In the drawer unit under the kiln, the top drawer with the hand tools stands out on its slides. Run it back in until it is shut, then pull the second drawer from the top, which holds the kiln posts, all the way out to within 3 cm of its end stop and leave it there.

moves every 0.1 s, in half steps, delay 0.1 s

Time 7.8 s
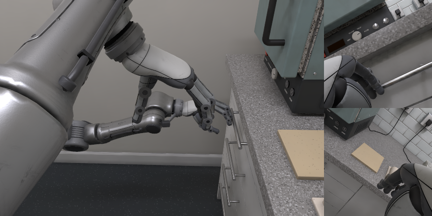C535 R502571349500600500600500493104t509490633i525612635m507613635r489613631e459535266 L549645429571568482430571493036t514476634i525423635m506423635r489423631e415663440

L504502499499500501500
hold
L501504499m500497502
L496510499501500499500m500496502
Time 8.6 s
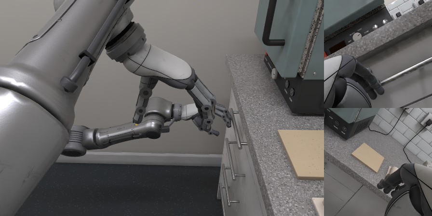C535 R503571349500600500600500493104t509490633i525612635m507613635r489613631e459535266 L547649428575564484435576494037t514476634i525424635m506421636r489423631e409668435

L466564487511496471500m500502499
L471574484511496469500m500502499
L483576483511496471500
L497566486508498477500
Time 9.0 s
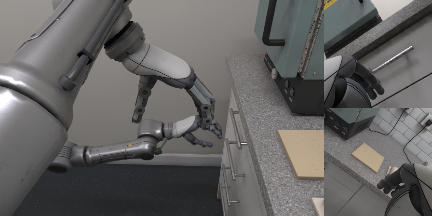C535 R503571349500600500600500493104t509490633i525612635m507613635r489613631e459535266 L541662426587548491452588499036t514476634i525424635m506423635r489423631e400676421

L510554487505498483500
L521536490503498489500
L531524494503500494500
L538514495
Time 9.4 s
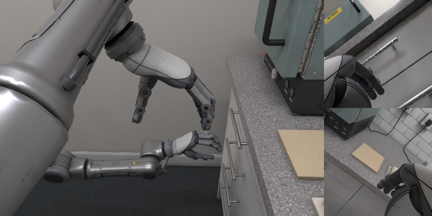C535 R503571349500600500600500493104t509490633i525612635m507613635r489613631e459535267 L544673423592538493462593502036t514476634i525424635m506423635r489423631e405675417

L540510496
L540508496500498500500
L537506496
L531506497
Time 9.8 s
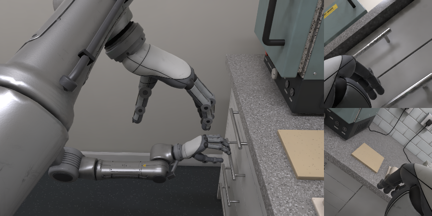C535 R503571349500600500600500493104t509490633i525612635m507613635r489613631e459535267 L553675423593537494463593502036t514476634i525424635m506423635r489423631e414673415

L523504497
L510500498501500499500
hold
L499496499500500500500
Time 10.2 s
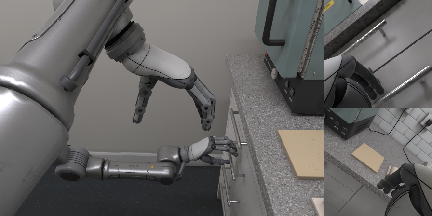C535 R503571349500600500600500493104t509490633i525612635m507613635r489613631e459535267 L557677423593536494464593503036t514476634i525424635m506423635r489423631e417671415

Lt500499500i500502500m500501500r500502500
Lt501495500i500505500m500505500r500505500
hold
Lt501496500i500505500m500505500r500505500
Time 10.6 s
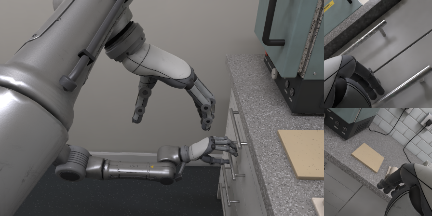C535 R503571349500600500600500493104t509490633i525612635m507613635r489613631e459535266 L558677422593537494463593502031t515473634i525427635m506426635r489426631e417671415

Lt501496500i500505500m500505500r500505500
Li500505500m500505500r500505500
Lt501496500i500505500m500505500r500505500
Lt501497500i500505500m500505500r500505500
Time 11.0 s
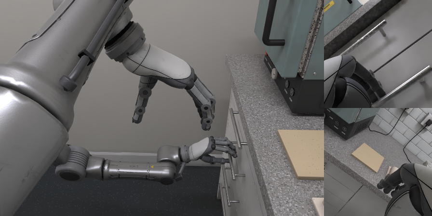C535 R503571349500600500600500493104t509490633i525612635m507613635r489613631e459535267 L558677422593537494463593502020t515469634i525433635m506432635r489432631e417671415

Lt501496500i500505500m500505500r500505500
Lt501496500i500505500m500505500r500505500
Lt501496500i500506500m500505500r500505500
Lt501496500i500506500m500505500r500501500
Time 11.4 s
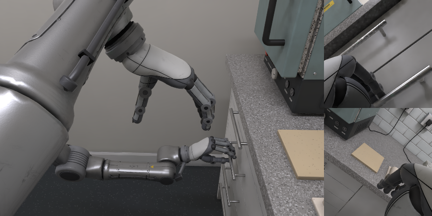C535 R503571349500600500600500493104t509490633i525612635m507613635r489613631e459535267 L558676422593537494463593502009t516464634i525439636m506438635r489437632e417671415

Lt501496500m500505500
Lt501496500i500501499m500500499
Lt500494498i499507497m500502498r500502499
Lt502483493i497514494m500506496r500504498
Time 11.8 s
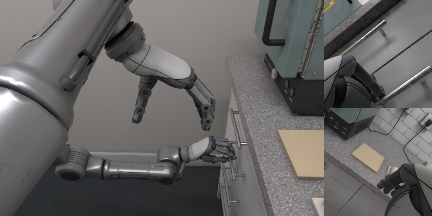C535 R503571349500600500600500493104t509490633i525612635m507613635r489613631e459535267 L558677422593537494463593502004t517460634i525441636m506440635r489437632e417671415

Lt503472487i496520491m499510495r500506498
Lt503471486i495520491m499510495
Lt503472487
Lt502474488m500507497r500505498
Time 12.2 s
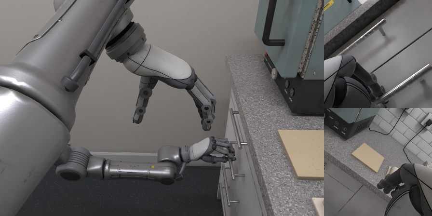C535 R503571349500600500600500493104t509490633i525612635m507613635r489613631e459535266 L558677423593537494463593502000t518456632i530445634m506446633r489441631e418671415

Lt502475488m500504499
Lt502474488
Lt502474488i491517492
L490492499t502474488
L482492499t502474487i492518491
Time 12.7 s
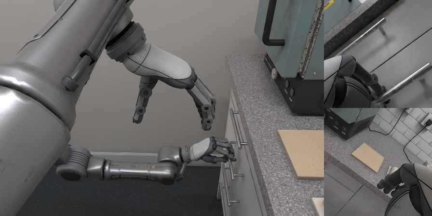C535 R503571349500600500600500493104t509490633i525612635m507613635r489613631e459535266 L558677422593537494463593502000t518455632i524444635m506446633r489442630e418671415

L472492501t502474488i496520491m500504498
L452492501500500497500t502474488r500504499
L435492501500500494500t502474488
L417492503501500493500t502474488i494521490
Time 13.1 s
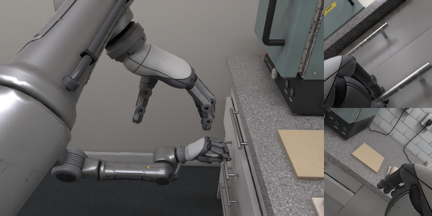C535 R503571349500600500600500493104t509490633i525612635m507613635r489613631e459535266 L550677423593536494464593502000t518456632i526445635m506447633r489442631e410674415

L404492505501502493500t502473487r500504498
L395494505500502492500t502473487m500503499
L390494505500500492500t502472487
L388494506500500492500t501472487m500505497r500502499
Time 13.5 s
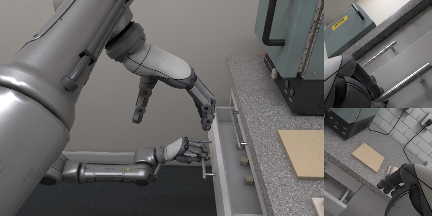C535 R503571349500600500600500493104t509490633i525612635m507613635r489613631e459535266 L529677425595532494468595502000t518456633i525446635m506448633r488443630e389679416

L388494506500502492500t501472487
L390494505500502492500t501472486
L390494505500500492500t501472487
L391496506500500492500t501472487
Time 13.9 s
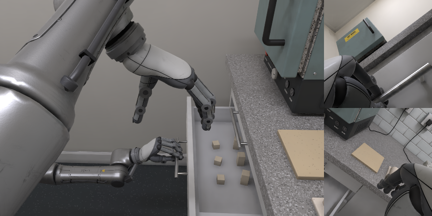C535 R503571349500600500600500493104t509490633i525612635m507613635r489613631e459535266 L506677426596527494473596502000t518456633i524446635m506448633r488444630e367679416

L391496506500500492500t501472487
L390496505500502492500t501472487
L390496505500502492500t501472487
L391496506t500472487
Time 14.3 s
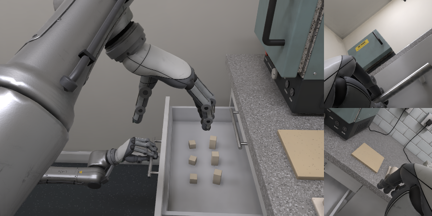C535 R503571349500600500600500493104t509490633i525612635m507613635r489613631e459535266 L483677428597522493478598501000t518456633i524446635m506448633r488444630e347674415

L391496506500500494500t500472487
L390496505500500492500t500472487
L391496506500502492500t500472486e420458509
L400496506500502492500t500472486e425454523
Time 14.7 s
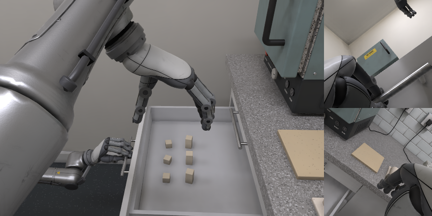C535 R503571349500600500600500493104t509490633i525612635m507613635r489613631e459535266 L460677429598517493483599501000t518456633i524446635m506449633r488444630e328666415

L410496505t500472486i496519491r500501500e437456514
L427496504500500494500t500472486e452466501
L442496503t499472486
L459496502t499471486r500502500
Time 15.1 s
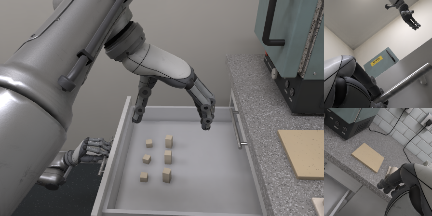C535 R503571349500600500600500493104t509490633i525612635m507613635r489613631e459535267 L444676430599513493487599501000t518456633i524446635m506449632r488444630e317659416

L469496501500500497500t499471486
L475496501t499471486
L473496502t503470486r500503499
L472496501t503471486
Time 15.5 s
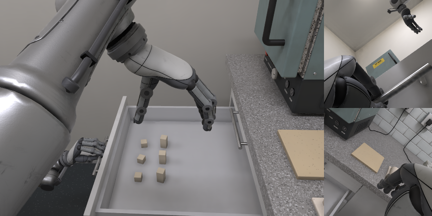C535 R504572349500600500600500493104t509490633i525612635m507613635r489613631e459535266 L441676431599512493488599501000t517457633i524445636m506448633r488444631e315657416

L475496501t503470486
L475496501t503470485m499505497r501504498
Lt503470485
Lt502477490i497515493m500504498r500503499
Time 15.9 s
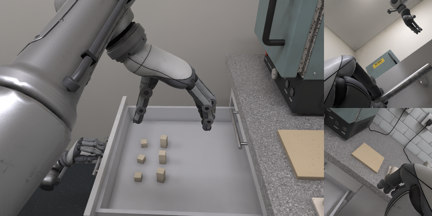C535 R503571349500600500600500493104t509490633i525612635m507613635r489613631e459535267 L441676431599512493488599501000t517457633i524445636m506448633r489444631e315657416

L486496500t501492497i499505498m500501499r499501500
L494496500t500501500i501500500m501500500r499500500
L496496499i502499500m500499500r500499500
Lm500499500r500498500
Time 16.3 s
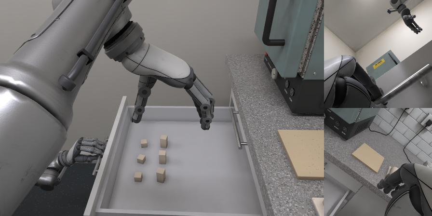C535 R502571349500600500600500493104t509490633i525612635m507613635r489613631e459535267 L440676431599512493488599501000t517461634i524444636m507447634r488443632e315657416

R500500497 L497500500t500498499i500499500m500499499
R500500497 L500500500t500500499i500497500m500497499r500497499
Lt499504499i500490500m500490500r500492499
Lt498510500i501488500m500489500r501491500
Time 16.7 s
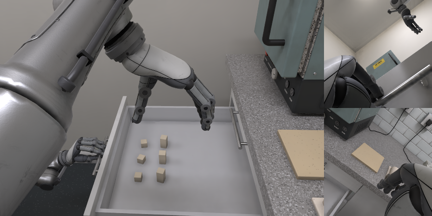C535 R503571349500600500600500493104t509490633i525612635m507613635r489613631e459535267 L440676431599512493488599501005t516462634i524440636m507442633r488439631e315657416

Lt498514500i501487500m500485501r501490500
Lt499508501r500492501
Lt500502501m500494502
L496498499t500498500m500498501r500497500
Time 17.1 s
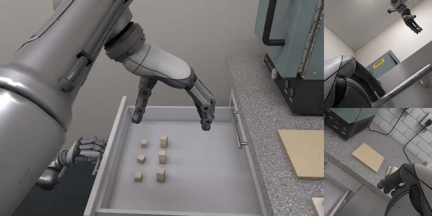C535 R503571349500600500600500493104t509490633i525612635m507613635r489613631e459535267 L441676431599512493488599501030t515474634i525428636m507428635r488428632e315657416

L487498499t500502500i500496500m500496501r500495500
L479496499t499506500i500493500m500493500r500492500
L465492502t498510500i500490500m500490500r500490500
L451488505t498511500i500489500m500489500r500489500
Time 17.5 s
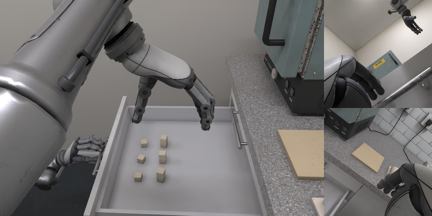C535 R503571349500600500600500493104t509490633i525612635m507613635r489613631e459535267 L436675431599512493488599500041t514478634i525421636m507420635r488420632e312655415

L445476508t498510500i500490500m500490500r500490500
L445464511
L454456514
L466456515
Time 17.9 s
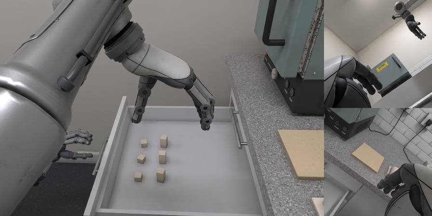C535 R503571349500600500600500493104t509490633i525612635m507613635r489613631e459535267 L425669434599513493487599501060t512488634i525411636m507411635r488410632e303646415

R500498497 L478464512
L485476507
L492488503
R497498497
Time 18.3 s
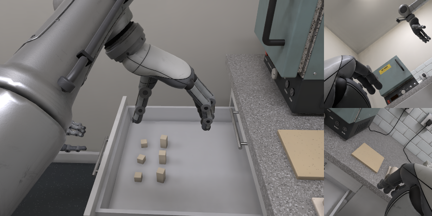C535 R503571349500600500600500493104t509490633i525612635m507613635r489613631e459536267 L422664436599513493487599501061t512488634i525411636m507411635r488410632e300642415

hold
hold
hold
hold
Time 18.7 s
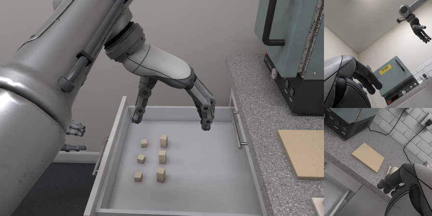C535 R503571349500600500600500493104t509490633i525612635m507613635r489613631e459535267 L422664436599512493488599501061t512488634i525411636m507411635r488410632e300642415

hold
hold
hold
hold
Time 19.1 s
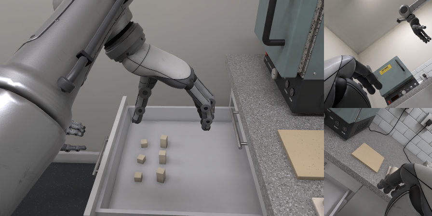C535 R503571349500600500600500493104t509490633i525612635m507613635r489613631e459535267 L422664436599512493488599501061t512488634i525411636m507411635r488410632e300642415

done
